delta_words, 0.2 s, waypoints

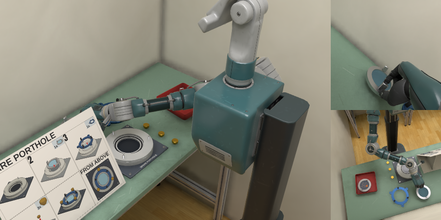R -284 1063 1309, -36 91 20, -80 -41 43, 2, tips 15 34 124, 16 56 125, 7 45 63, -10 42 56, -22 42 51. Base. Camera 1112, 2 60 80, 100 -3 0

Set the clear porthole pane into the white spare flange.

R right 4 up 35 near 1 ccw 2 close 2t501512496i501491497m500500500r500502499l501500500
